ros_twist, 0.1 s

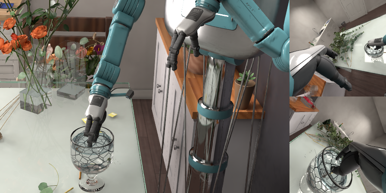R 476 -136 162, 29 8 -95, 85 45 29, 15, tips 15 26 124, 15 69 126, 6 43 72. L 345 75 455, 0 0 -100, -100 0 0, 96, tips 15 12 123, 21 -106 124, 4 -106 125. Camera 1351 728 927, -71 -55 -44, -63 77 6

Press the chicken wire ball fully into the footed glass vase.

right_twist: {linear: {x: -0.001, y: -0.005, z: -0.003}, angular: {x: 0.05, y: 0.06, z: 0.00}}
right_gripper: {position: 0.014}
right_thumb: {thumb_x: 0.000, thumb_y: 0.000, thumb_z: 0.000}
right_index: {index_x: 0.000, index_y: 0.000, index_z: 0.000}
right_middle: {middle_x: 0.000, middle_y: 0.000, middle_z: 0.000}
left_twist: {linear: {x: 0.000, y: 0.000, z: 0.000}, angular: {x: 0.00, y: 0.00, z: 0.00}}
left_gripper: {position: 0.096}
left_thumb: {thumb_x: 0.000, thumb_y: 0.000, thumb_z: 0.000}
left_index: {index_x: 0.000, index_y: 0.000, index_z: 0.000}
left_middle: {middle_x: 0.000, middle_y: 0.000, middle_z: 0.000}
